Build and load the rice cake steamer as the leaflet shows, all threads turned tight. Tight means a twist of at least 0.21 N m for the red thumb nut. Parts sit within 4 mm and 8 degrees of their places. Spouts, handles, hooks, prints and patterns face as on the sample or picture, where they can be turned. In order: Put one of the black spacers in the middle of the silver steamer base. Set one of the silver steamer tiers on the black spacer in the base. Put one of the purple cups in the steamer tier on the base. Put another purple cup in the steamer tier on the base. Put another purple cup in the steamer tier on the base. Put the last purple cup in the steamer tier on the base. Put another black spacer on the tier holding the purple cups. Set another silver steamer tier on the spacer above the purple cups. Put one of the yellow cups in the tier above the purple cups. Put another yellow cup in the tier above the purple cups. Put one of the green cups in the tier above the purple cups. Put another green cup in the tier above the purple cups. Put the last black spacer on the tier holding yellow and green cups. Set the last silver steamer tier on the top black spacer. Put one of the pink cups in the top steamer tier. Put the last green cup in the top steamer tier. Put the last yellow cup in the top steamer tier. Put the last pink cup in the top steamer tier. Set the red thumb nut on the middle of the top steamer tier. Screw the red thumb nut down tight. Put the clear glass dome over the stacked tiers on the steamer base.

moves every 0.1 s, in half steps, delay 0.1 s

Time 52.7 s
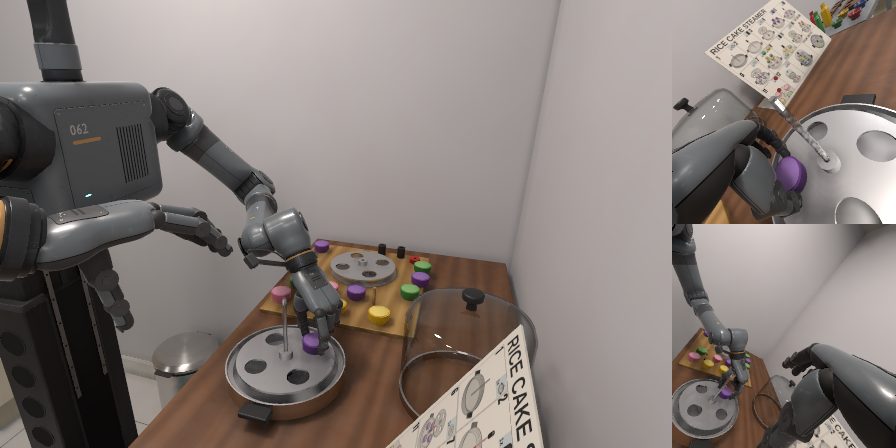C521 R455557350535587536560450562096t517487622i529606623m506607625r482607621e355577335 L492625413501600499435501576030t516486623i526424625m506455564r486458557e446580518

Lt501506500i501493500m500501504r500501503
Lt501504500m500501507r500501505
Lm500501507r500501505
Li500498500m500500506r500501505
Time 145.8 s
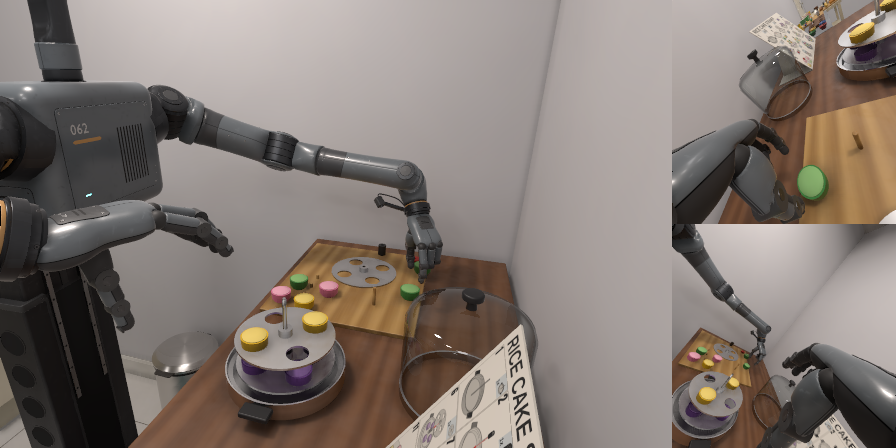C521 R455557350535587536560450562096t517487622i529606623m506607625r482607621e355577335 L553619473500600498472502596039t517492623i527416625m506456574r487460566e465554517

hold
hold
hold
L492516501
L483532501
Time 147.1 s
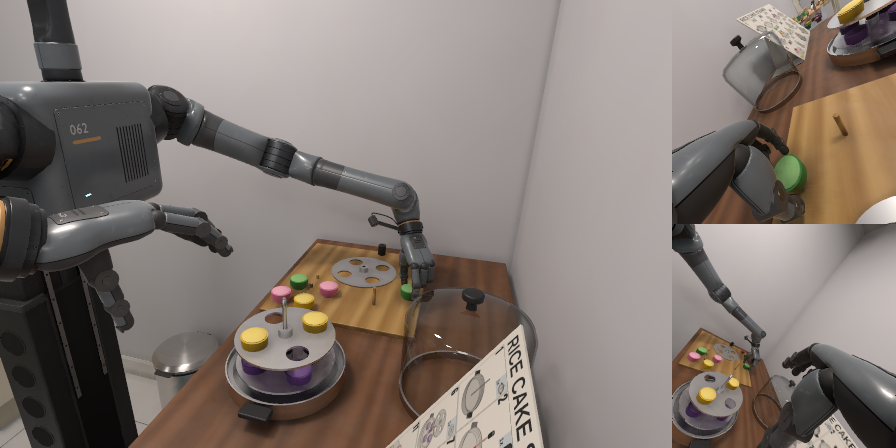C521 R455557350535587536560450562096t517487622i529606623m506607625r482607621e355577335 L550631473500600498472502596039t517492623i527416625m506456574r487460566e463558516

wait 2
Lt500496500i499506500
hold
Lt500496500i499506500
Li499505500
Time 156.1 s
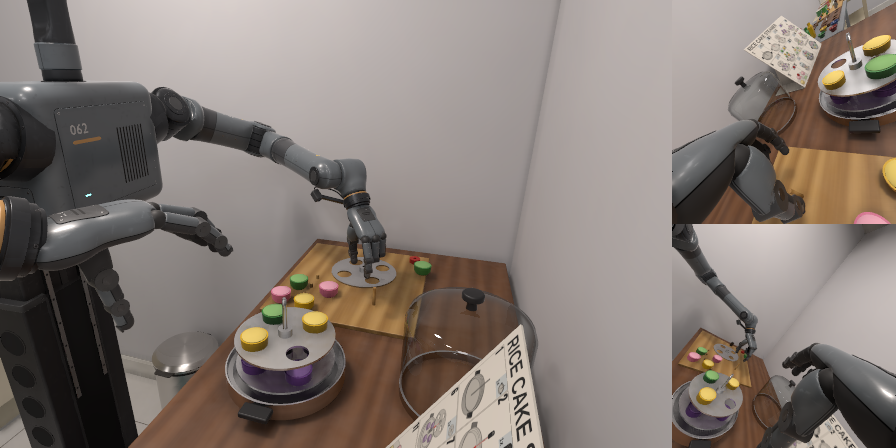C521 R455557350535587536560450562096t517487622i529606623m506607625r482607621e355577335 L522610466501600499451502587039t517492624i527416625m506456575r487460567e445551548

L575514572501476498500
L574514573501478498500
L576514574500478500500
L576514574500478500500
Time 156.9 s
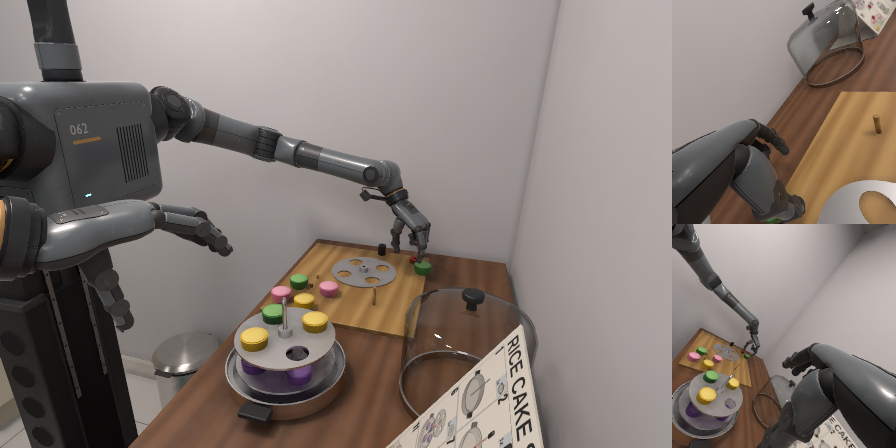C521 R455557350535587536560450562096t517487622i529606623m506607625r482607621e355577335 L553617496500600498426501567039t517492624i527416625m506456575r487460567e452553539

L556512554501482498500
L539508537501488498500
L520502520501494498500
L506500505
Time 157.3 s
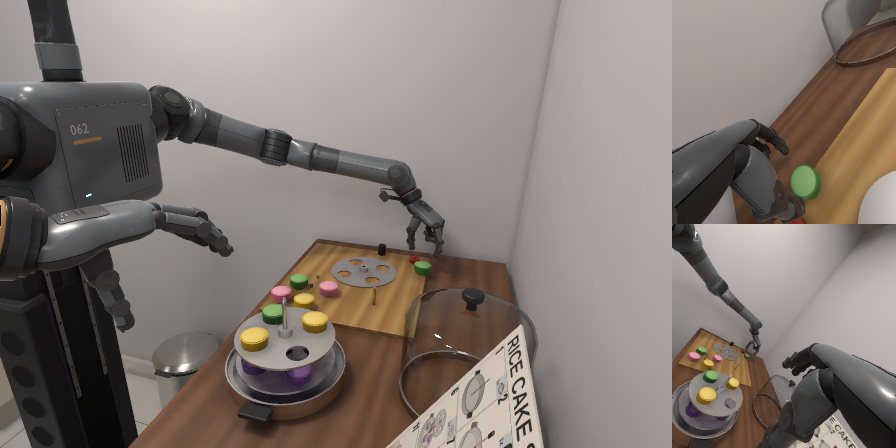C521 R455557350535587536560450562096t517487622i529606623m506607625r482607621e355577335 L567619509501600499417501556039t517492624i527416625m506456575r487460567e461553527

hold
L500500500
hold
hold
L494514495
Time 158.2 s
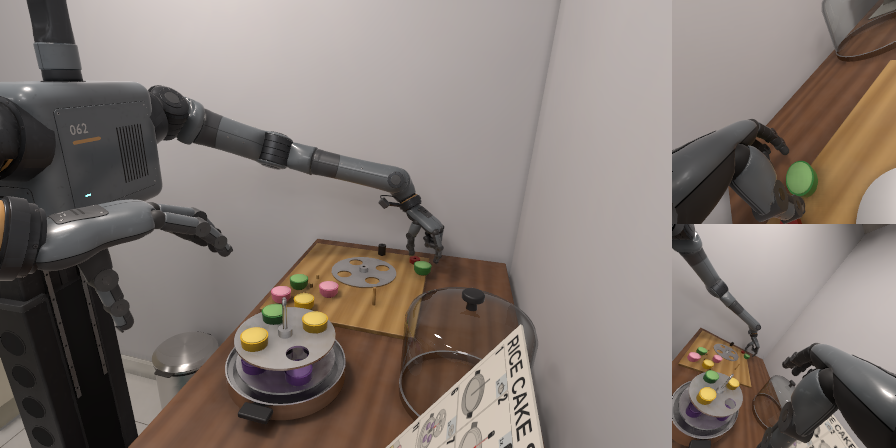C521 R455557350535587536560450562096t517487622i529606623m506607625r482607621e355577335 L565626507501600499417501556039t517492624i527416625m506456575r487460567e460557526

L501524498
L501510498
L500504500
hold
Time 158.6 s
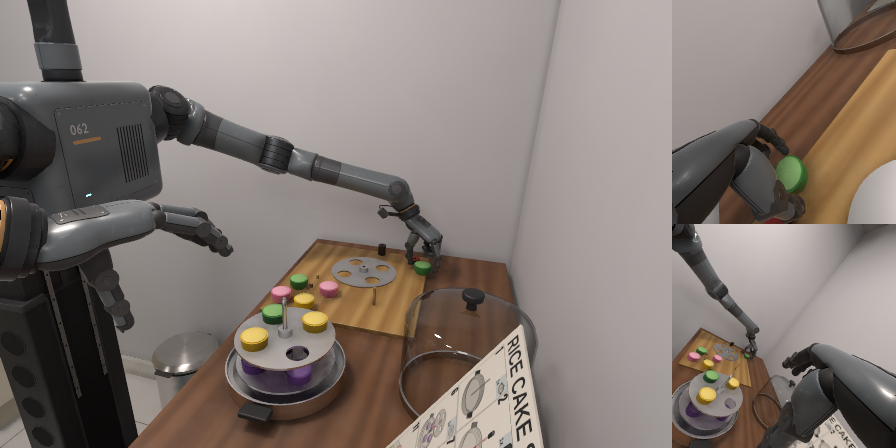C521 R455557350535587536560450562096t517487622i529606623m506607625r482607621e355577335 L565631507501600499417502556039t517492624i527416625m506456575r487460567e460558524

hold
hold
Lt500496500i500505500
hold
Lt500496500i500505500
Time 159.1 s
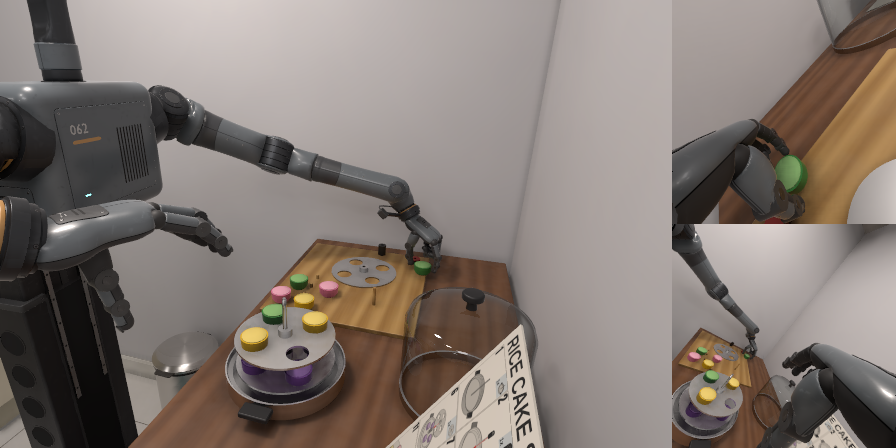C521 R455557350535587536560450562096t517487622i529606623m506607625r482607621e355577335 L565631507501600499417502556035t517489624i527420625m506456575r487460567e460558523

Lt500497500i500505500
Lt500497500i500505500
Lt500497500i500505500
Lt500496500i500502500
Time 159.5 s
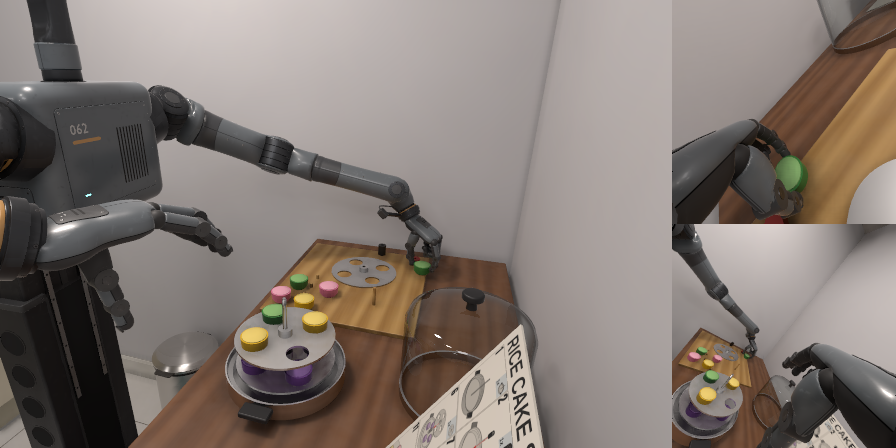C521 R455557350535587536560450562096t517487622i529606623m506607625r482607621e355577335 L565631507501600499417501556029t517486624i526425625m506456575r487460567e460558523

Lt500497500i500503500
Lt500494500i499507499m500500498r500500498
Lt500490499i499510498m500500497r500500497
L501486498t501490499m500500497r500500497e499490510
L501464496t502488499i499511498m500500497r500500497e496482526
L493450483m500500497r500500497
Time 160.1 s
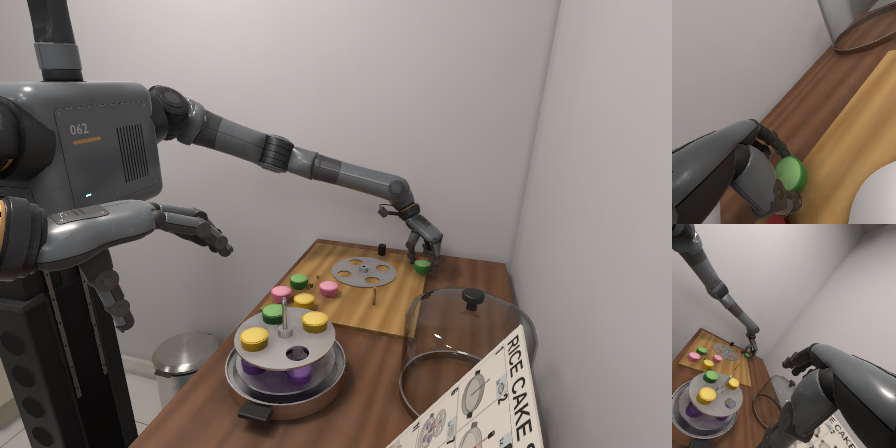C521 R455557350535587536560450562096t517487622i529606623m506607625r482607621e355577335 L565627507501600499417502556027t516485624i526426625m506456571r487460563e460556526

L476454463m500500497r500500497
L459462440500502500500m500500497r500500497
L447470421
L442474412500502500500m500500497r500499497
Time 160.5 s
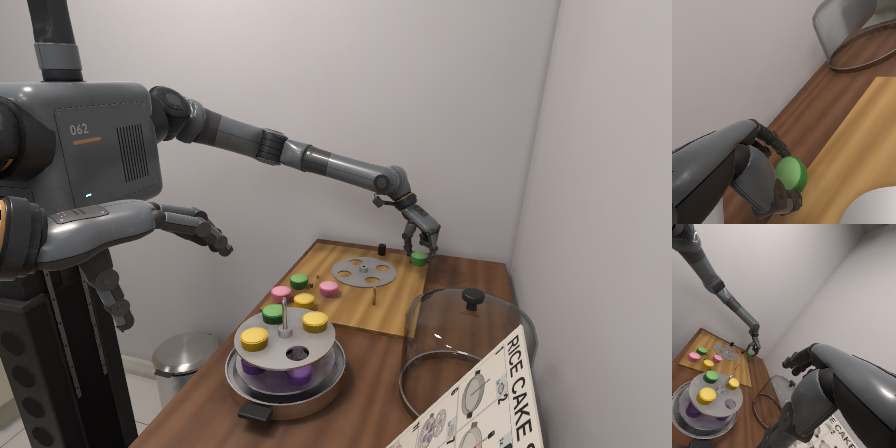C521 R455557350535587536560450562096t517487622i529606623m506607625r482607621e355577335 L557619495501600500418501557027t516485624i526426625m506456567r487460560e454554537

L440476410
L440476410499502502500m500500497
L439476412499502502500m500499498r500499499
L439476412
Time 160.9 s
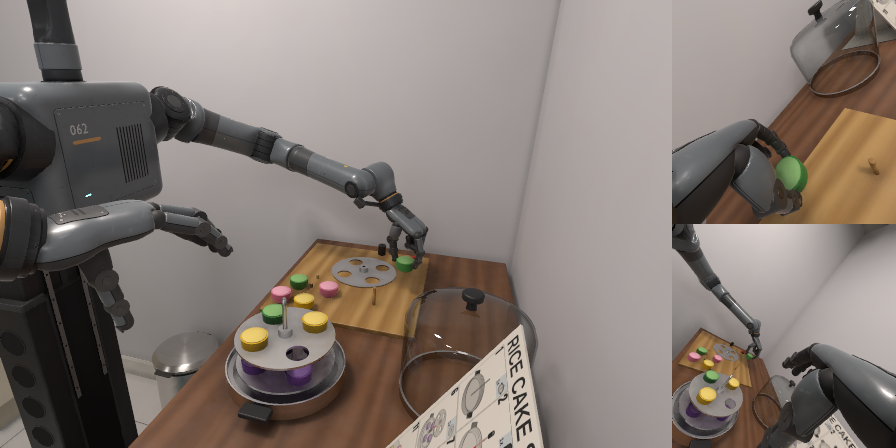C521 R455557350535587536560450562096t517487622i529606623m506607625r482607621e355577335 L546614478501600500418501558027t516485624i526426625m506456564r487459557e450554541

L440476410499502502500
L440476410499504502500e504506493
L441476413e508506488
L441474413500502500500
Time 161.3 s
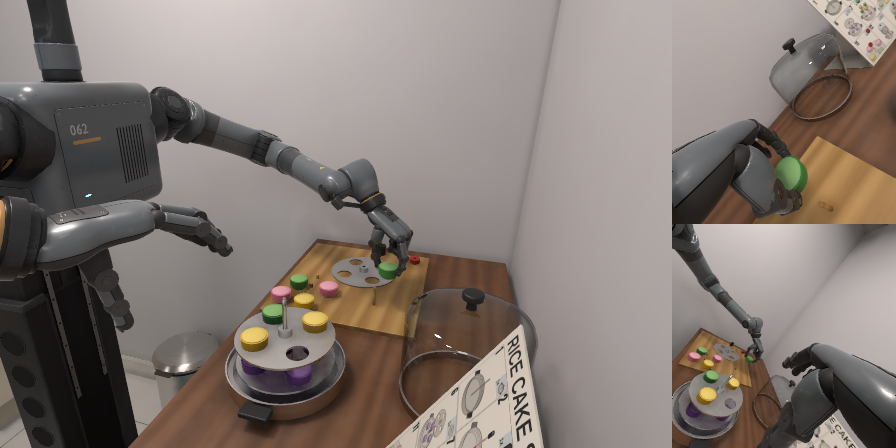C521 R455557350535587536560450562096t517487622i529606623m506607625r482607621e355577335 L530608456501600499419501559028t516485624i526426625m506455563r487458557e450557540

L441474413
L441476413500502500500
L442476412
L442476412499504502500
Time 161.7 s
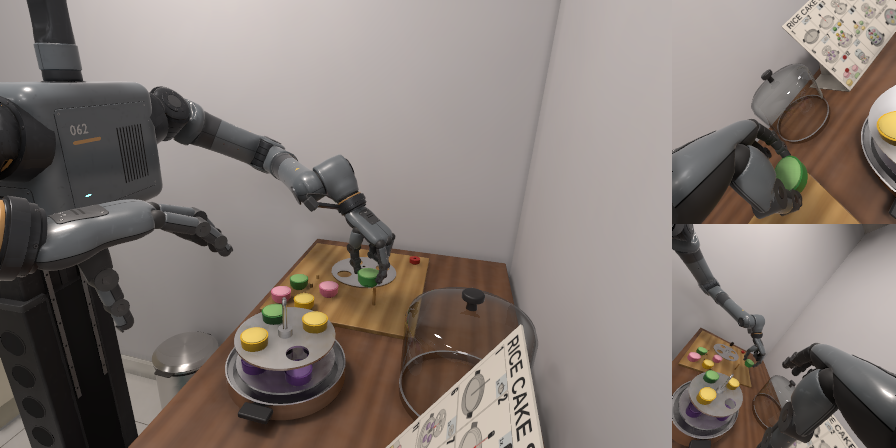C521 R455557350535587536560450563096t517487622i529606623m506607625r482607621e355577335 L517602437501600500420501560028t516485624i526426625m506455563r487458557e453561532

L441476413
L441476413
L441476413500502500500e524508439
L439476412e524504436
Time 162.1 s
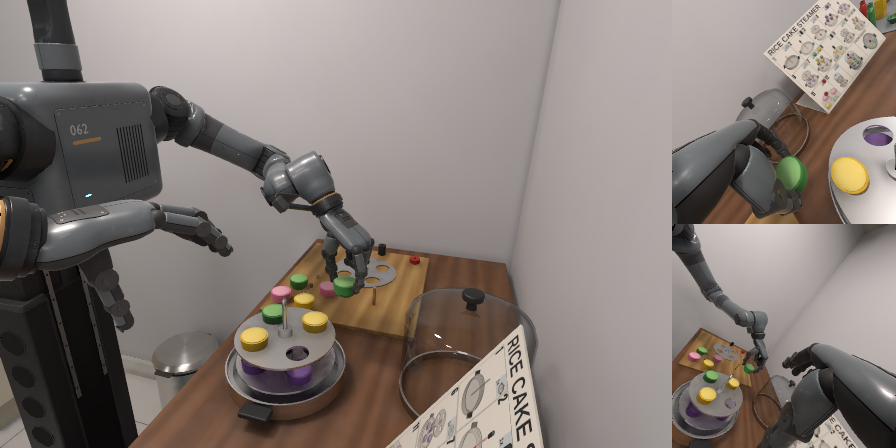C521 R455557350535587536560450563096t517487622i529606623m506607625r482607621e355577335 L504597418501600499421501561028t516485624i526426625m506455563r487458557e458564520

L441474413500502500500
L442478414
L445484417500502500500
L455504433
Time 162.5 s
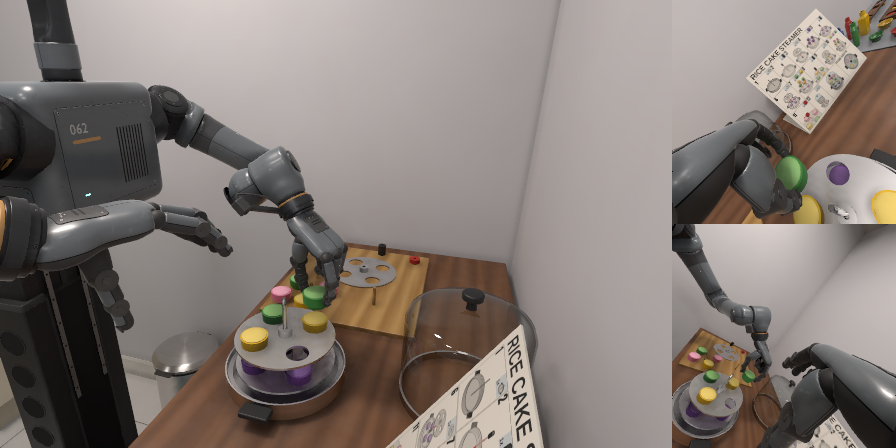C521 R455557350535587536560450562096t517487622i529606623m506607625r482607621e355577335 L491593399501600500422501562028t516485624i526426625m506455563r487458557e462565504

L470536455
L484558478497502500500
L494558495
L499544502e493510505
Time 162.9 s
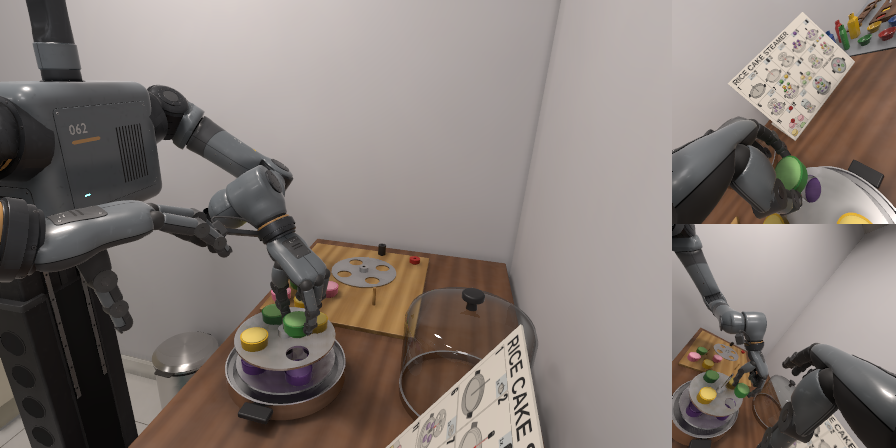C521 R455557350535587536560450562096t517487622i529606623m506607625r482607621e355577335 L486601393501600499422501563028t516485624i526426625m506455563r487458557e461569499

L500528500500500500500
L500514500t503489498r500499500
L498508499
L500506500
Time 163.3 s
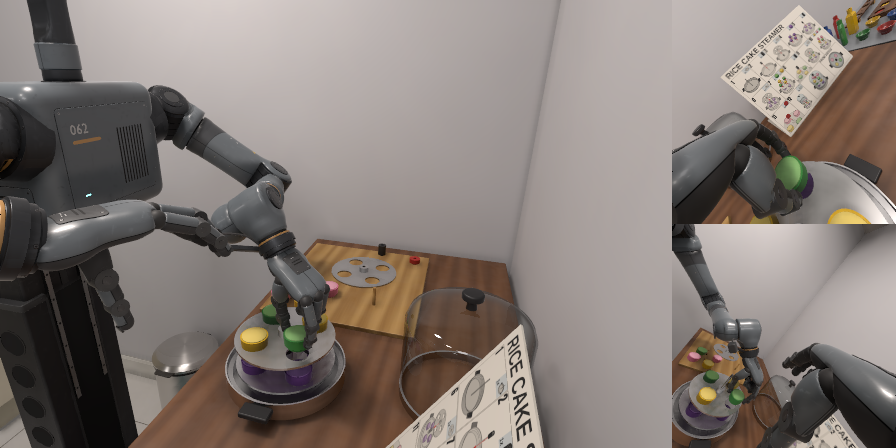C521 R455557350535587536560450562096t517487622i529606623m506607625r482607621e355577335 L486607393501600499422501563028t517485624i526426625m506455563r486457557e459570500

L502506501
hold
L500502500
hold
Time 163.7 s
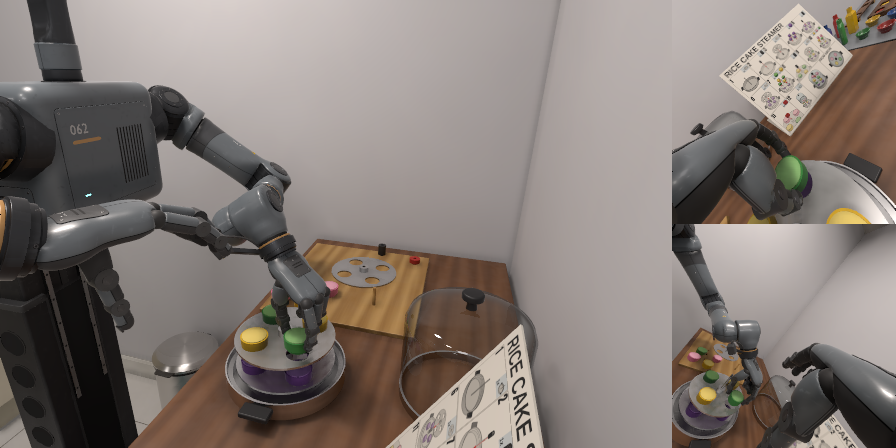C521 R455557350535587536560450562096t517487622i529606623m506607625r482607621e355577335 L486608393501600499422502563028t518485623i526426625m506455563r486457557e459571500

hold
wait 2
L497506503
L495514506
L496516505
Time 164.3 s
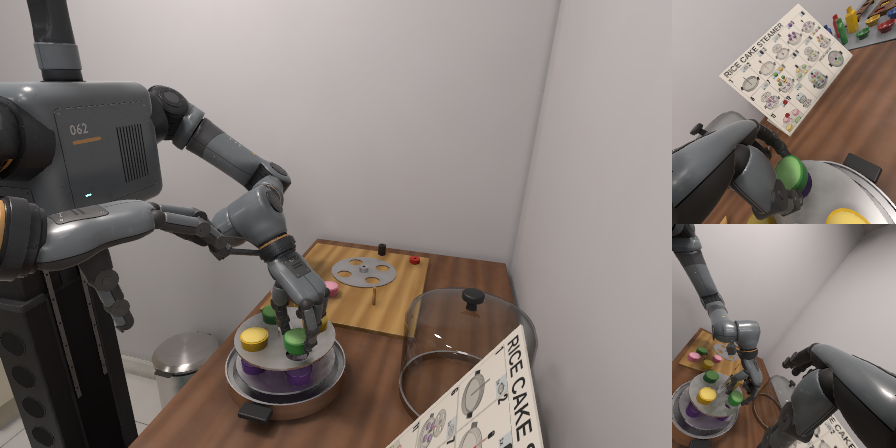C521 R455557350535587536560450562096t517487622i529606623m506607625r482607621e355577335 L486609393501600499422501563028t518485623i526426625m506455563r486457557e458572501

L499516502
L500514500
L500510500
hold
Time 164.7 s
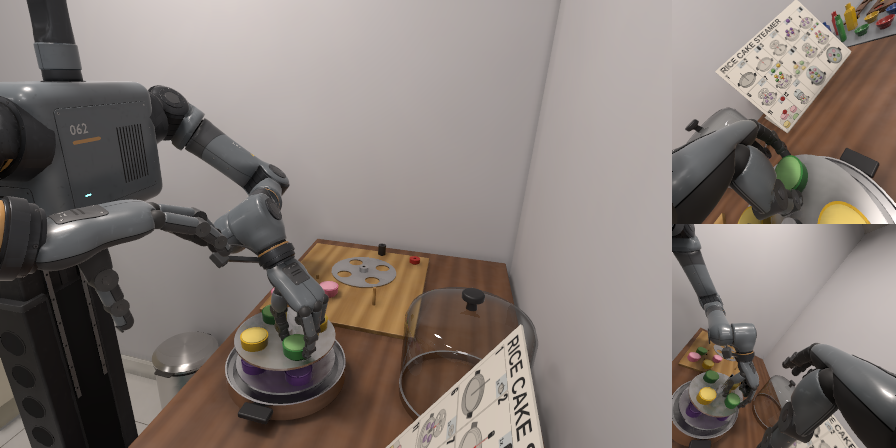C521 R455557350535587536560450562096t517487622i529606623m506607625r482607621e355577335 L486612393501600499422501563028t518485623i526426625m506455563r486457557e458573501

hold
hold
Lt500494499i499506499
Lt500499500i500501500
Lt500501500i500499500
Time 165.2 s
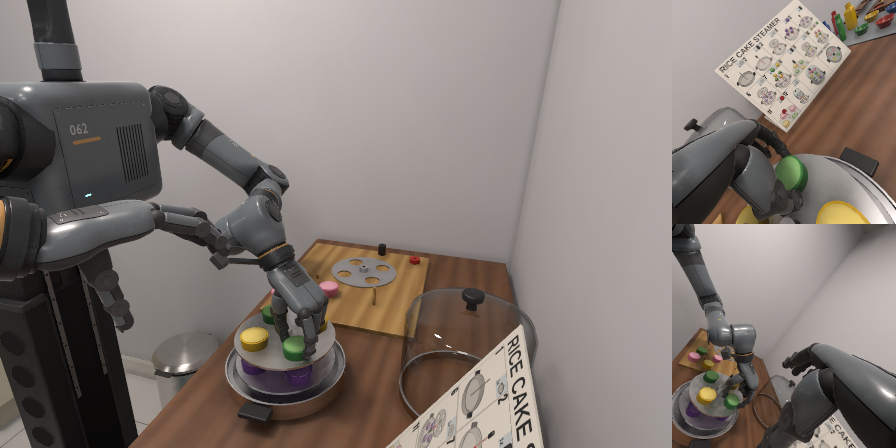C521 R455557350535587536560450562096t517487622i529606623m506607625r482607621e355577335 L486612393501600499422502563029t517485623i526426625m506455563r486457557e458573501

Lt500501500i500498500
Lt500502500i500498500
Lt500503500i500498500
Lt500506500i500493500m500501504r500501504
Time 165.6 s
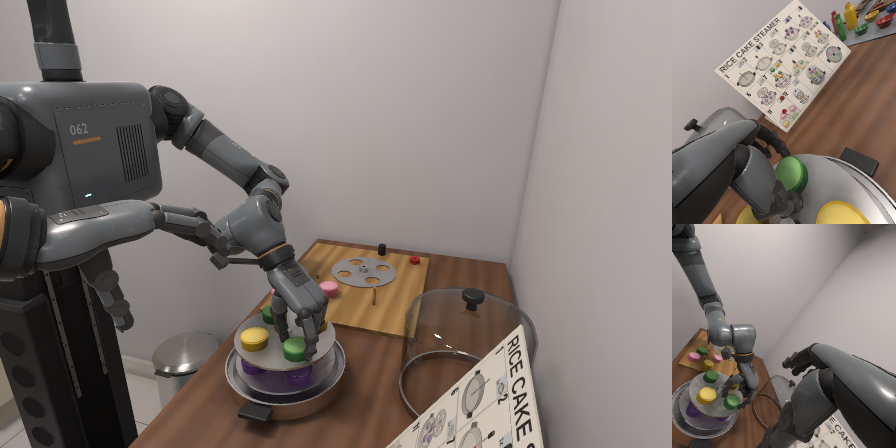C521 R455557350535587536560450562096t517487622i529606623m506607625r482607621e355577335 L486612393501600499422502563032t517488623i526423625m506455563r486457557e458573501

Lt500504500m500502507r500501505
Lm500502507r500501505
Li500498500m500500506r500501505
Lm500499504r500501504
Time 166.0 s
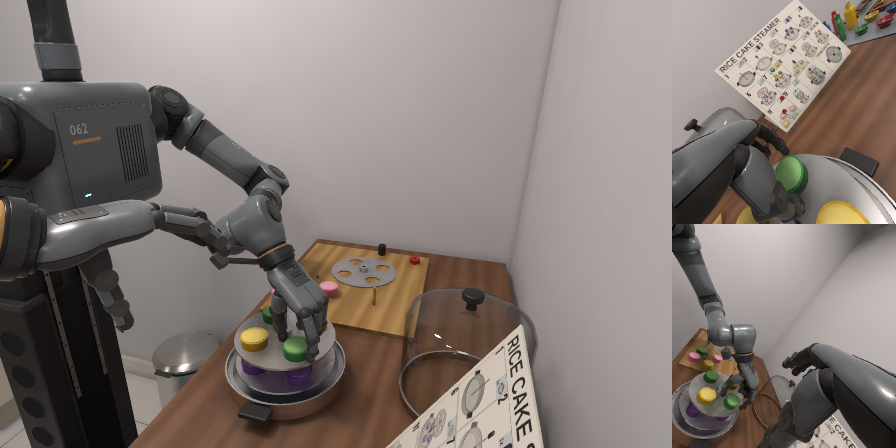C521 R455557350535587536560450562096t517487622i529606623m506607625r482607621e355577335 L486612393501600499422502563038t517492623i527417625m506457572r487459563e458573501

Lm500499503r500501503
Lr500501502
Lm500500501
L500486500
L500464500
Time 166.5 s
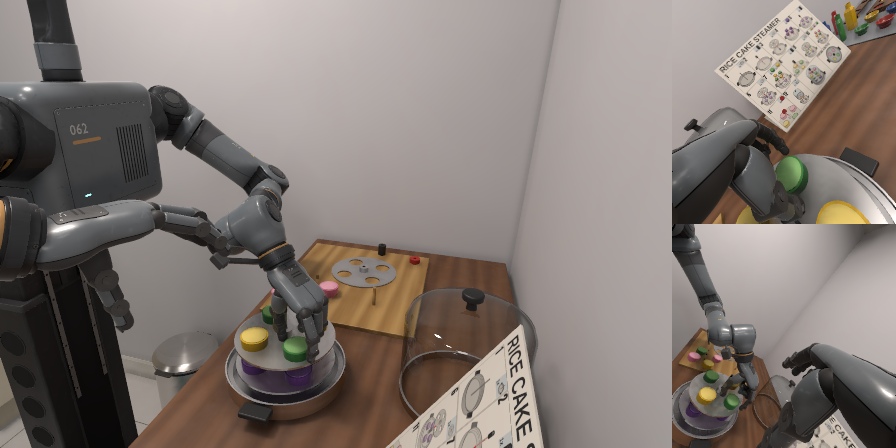C521 R455557350535587536560450562096t517487622i529606623m506607625r482607621e355577335 L486612394501600499422501563039t517492623i527416625m506456575r487460566e458572501

L500438503500498500500
L503414508
L509416526500492500500e519470512
L516440554500484500500
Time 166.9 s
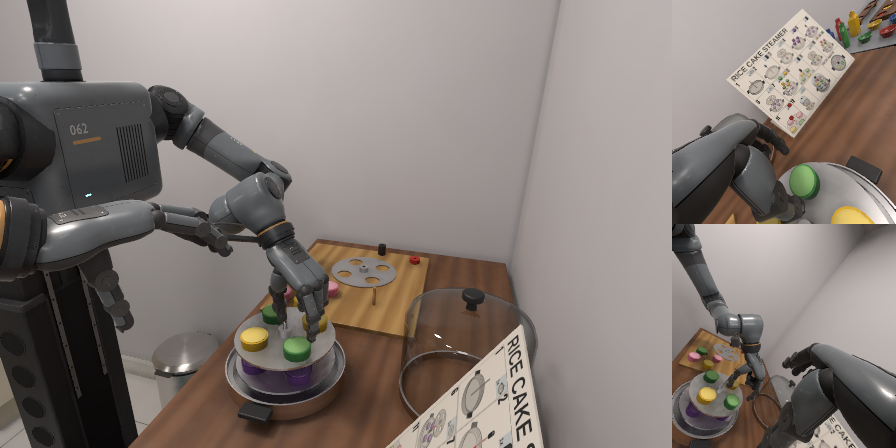C521 R455557350535586536560450562096t517487622i529606623m506607625r482607621e355577335 L486597395501600498421502562039t517492623i527416625m506456575r487460566e461567502

L525472578499478502500
L532500594499474502500
L533516601499472502500
L532520603500472503500e471502576
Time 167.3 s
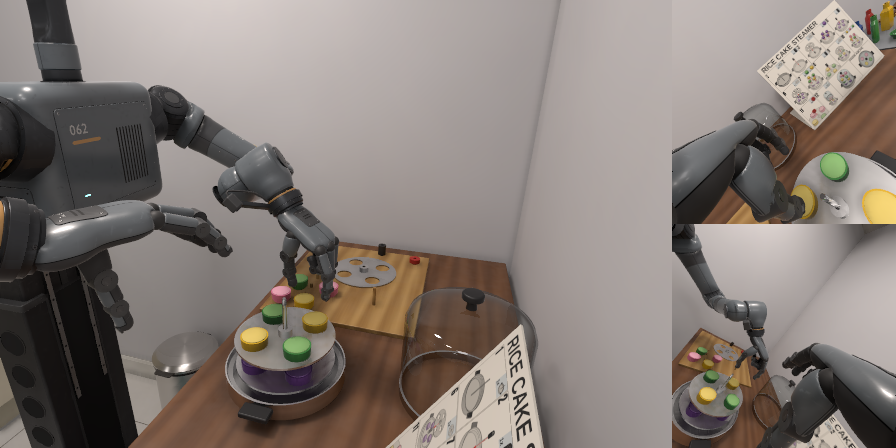C521 R455557350535586536560450562096t517487622i529606623m506607625r482607621e355577335 L491592410501600498413502549039t517492623i527416625m506456575r487460566e459568512

L532522600499472502500e468496573
L532522600499470502500
L532520600499470502500
L532520600499472502500
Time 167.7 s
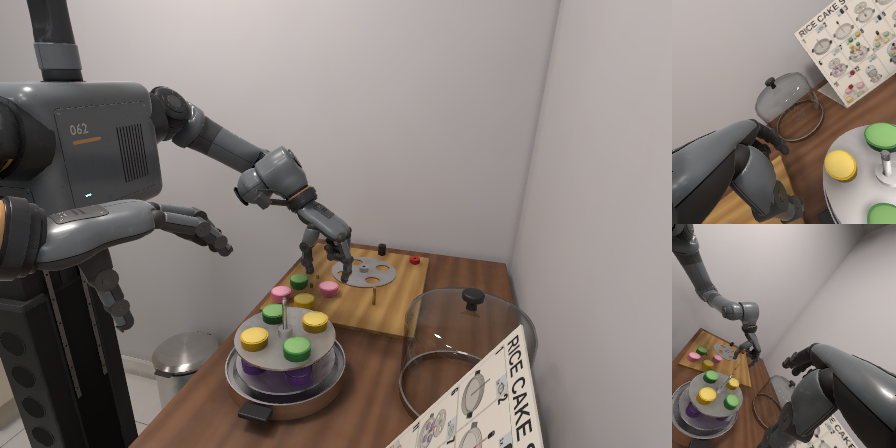C521 R455557350535586536560450562096t517487622i529606623m506607625r482607621e355577335 L500597435500600496404501526039t517492623i527416625m506456575r487460566e449568532

L533522601499472502500
L533520601500472500500e461482556
L532520600498470499500e462478552
L532520600497470500500
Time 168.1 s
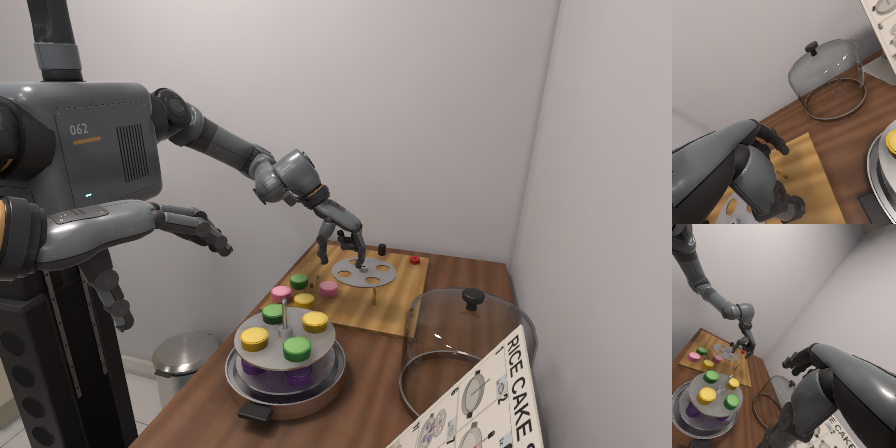C521 R455557350535586536560450562096t517487622i529606623m506607625r482607621e355577335 L507602457500600495400500505039t517492623i527416625m506456575r487460566e440564544

L532522600499472502500
L532520600500472500500
L533520601498470499500
L533520601498470499500e471482527
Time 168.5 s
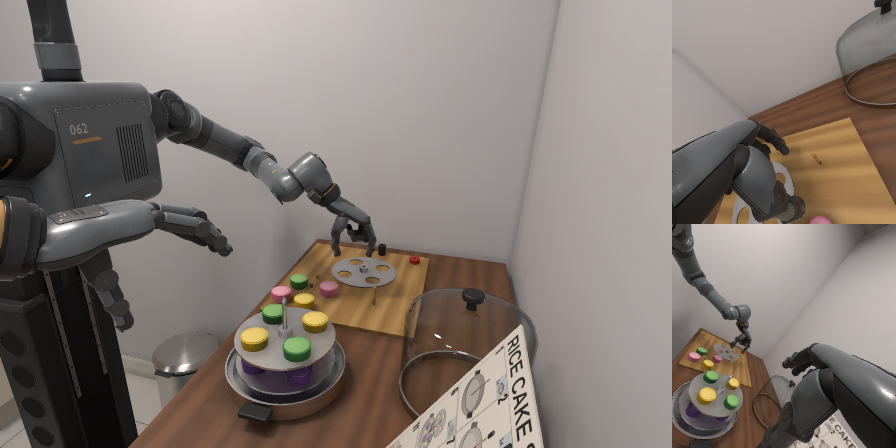C521 R455557350535586536560450562096t517487622i529606623m506607625r482607621e355577335 L515607479501600493402500482039t517492623i527416625m506456575r487460566e432561552

L532520600498472499500e476480524
L532520600498472499500
L533522601498470499500
L533520601498472499500
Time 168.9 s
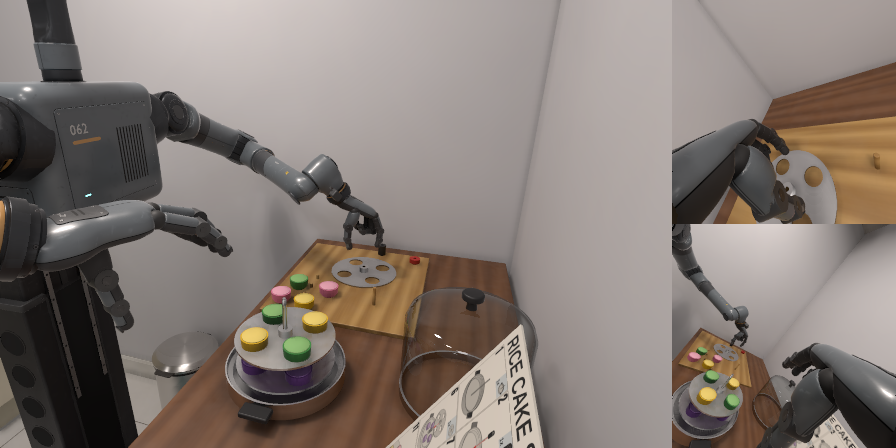C521 R455557350535586536560450562096t517487622i529606623m506607625r482607621e355577335 L522611501503600491408500461039t517492623i527416625m506456575r487460566e428558556

L532520600498472499500
L532520600498470499500e496494505
L532520600498470499500
L533518598498472499500
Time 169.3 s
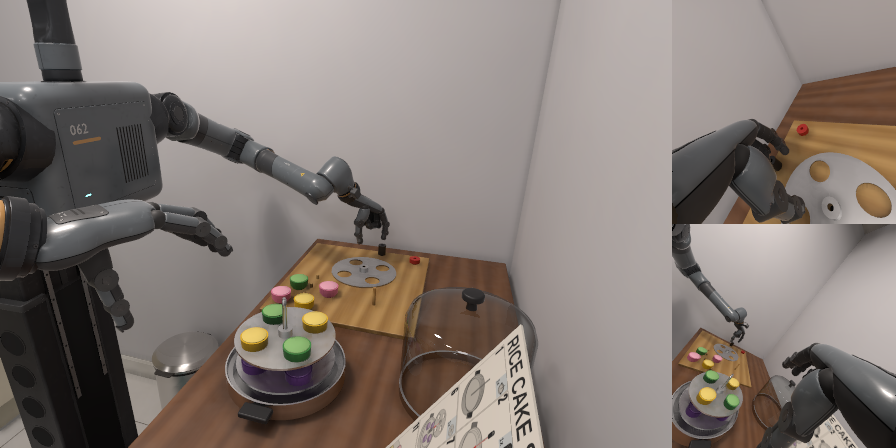C521 R455557350535586536560450562096t517487622i529606623m506607625r482607621e355577335 L530616524506599490419499442039t517492623i527416625m506456575r487460567e427557557

L527516585498476499500
L521512564500482497500
L513508540501488498500
hold
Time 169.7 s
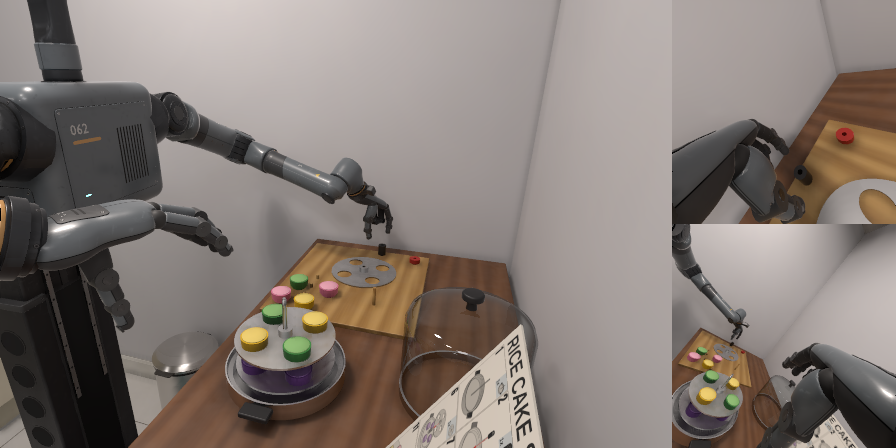C521 R455557350535587536560450562096t517487622i529606623m506607625r482607621e355577335 L535619539508599490429499430039t517492623i527416625m506456575r487460567e427558556

L500500503
hold
hold
hold
L507514492t500495500i500505500
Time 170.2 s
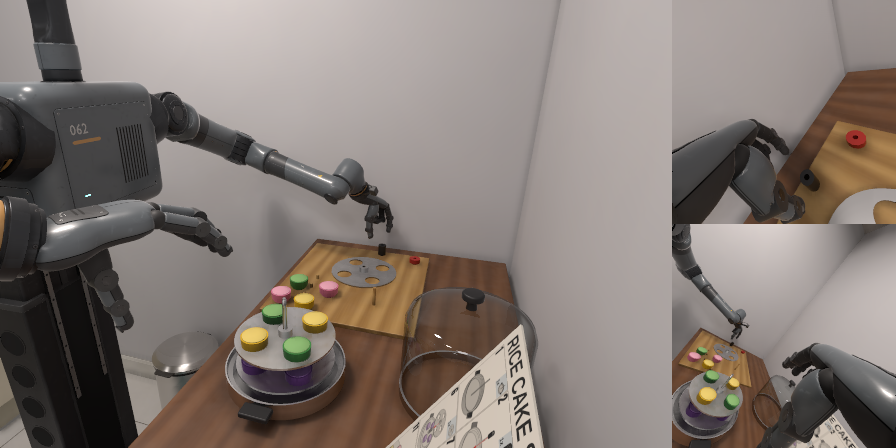C521 R455557350535587536560450562096t517487622i529606623m506607625r482607621e355577335 L536620542508599491430499428039t517492623i527416625m506456575r487460567e428559556

L512528484t500489500i499511500
L512540484t500497500i500503500
L508544491t500493500i499506499m500500498r500500498
L504536495t500499500i500503500m500500501r500500501
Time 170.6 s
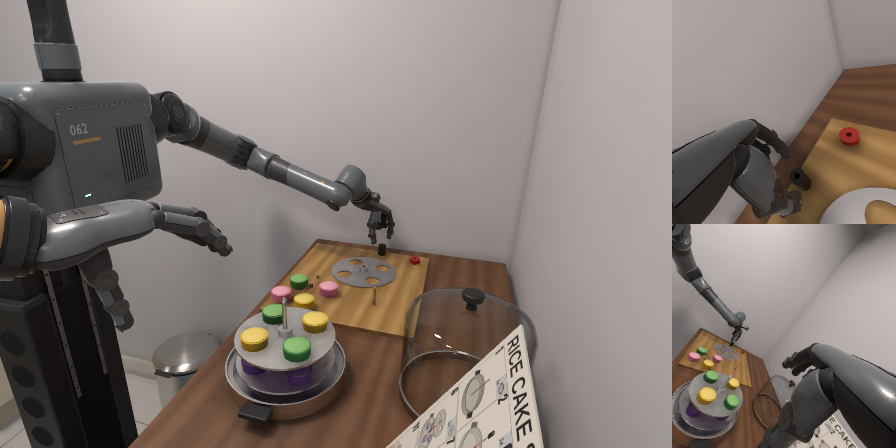C521 R455557350535587536560450562096t517487622i529606623m506607625r482607621e355577335 L538625539508599491430499428029t517485623i526424625m506456575r487460567e430562553

L498524499t500498500m500500501r500500501e502506494
L499510502t500501500e500498500
L499504502t500495500i499505499m500500499r500500499
Lt500498500i500501500m500500499r500499500
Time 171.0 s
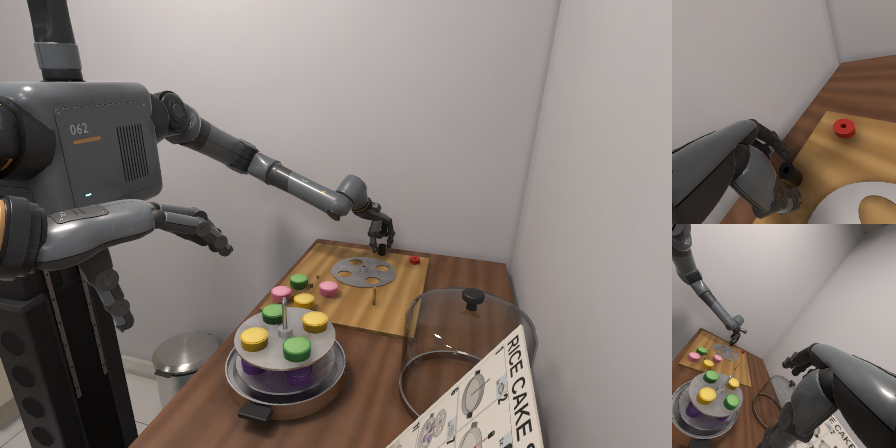C521 R455557350535587536560450563096t517487622i529606623m506607625r482607621e355577335 L538631538508599491430499429025t517483623i526426625m506456575r487460567e431564551

Lt500498500i500502500r500499500
Li500498500m500500501r500500501
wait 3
Lt500497500i500502500r500500499
Lt500495500i500504500
hold
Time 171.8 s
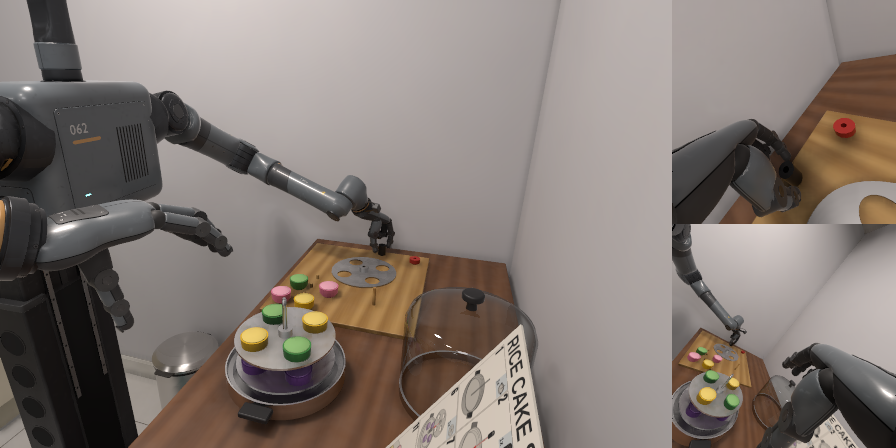C521 R455557350535587536560450562096t517487622i529606623m506607625r482607621e355577335 L538631538508599491430499428020t517479623i526428625m506456575r487460567e431564551

Lt500496500i500504500
Lt500496500i500504500
Li500504500
Lt500496500i500504500
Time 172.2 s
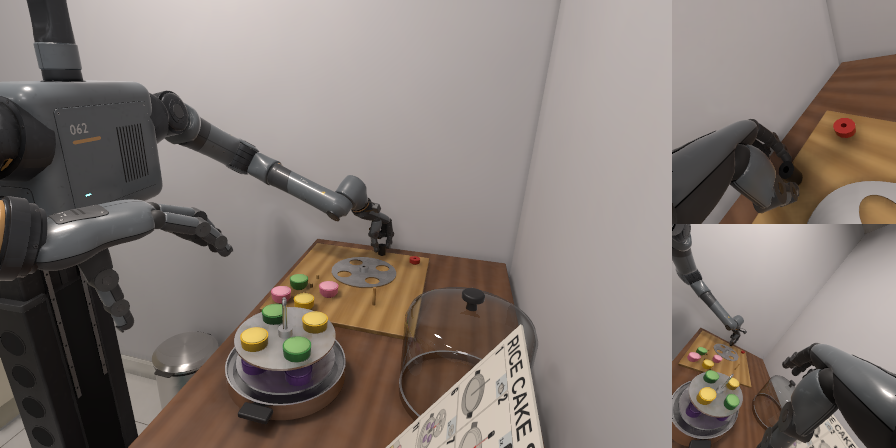C521 R455557350535587536560450562096t517487622i529606623m506607625r482607621e355577335 L538631538508599491430499428013t517474624i525433625m506456575r487460566e431564551

Lt500496500i500504500
Lt500499500i500502500
Lt500497499i500503499m500500499
Lt501493498i500507498m500500497r500500498
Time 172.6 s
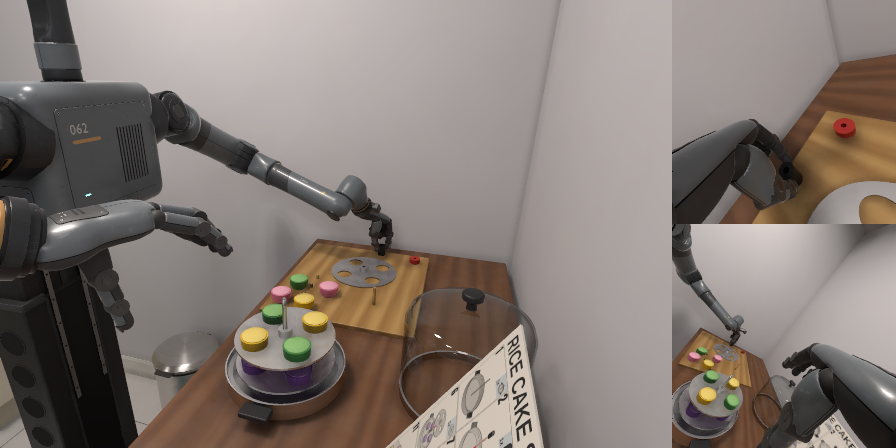C521 R455557350535587536560450562096t517487622i529606623m506607625r482607621e355577335 L538631538508599491430499428010t517472624i525436625m506456575r487460566e431564551

Lt501490497i499509497r500500497
L501496498m500500497r500500497
L500478494t502491498i499510497m500500497r500500497
L498456487500502500500m500500497r500500497
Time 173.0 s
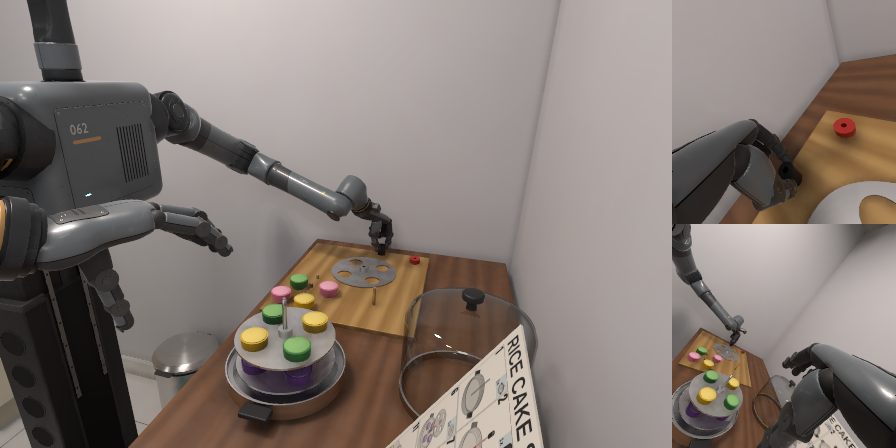C521 R455557350535587536560450562096t517487622i529606623m506607625r482607621e355577335 L538630538508599491430499428007t516470623i525437624m506456571r487460563e431564551

L488448463500510500500m500500497r500500497
L475448438500518500500m500500497r500500497
L465458419500524500500e487480518
L460468409499528502500m500500497r500499498e490482515
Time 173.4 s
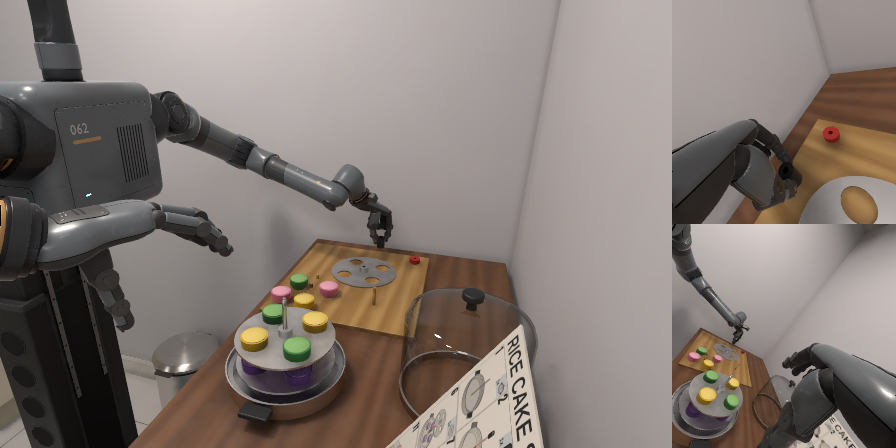C521 R455557350535587536560450562096t517487622i529606623m506607625r482607621e355577335 L534619528508599490424500435007t516470623i525437624m506456568r487460559e428560555

L459474408499528502500e492490509
L461474408500528500500e496494505
L460476406499528502500t503490498m500499498r500499499
L459476408499528502500
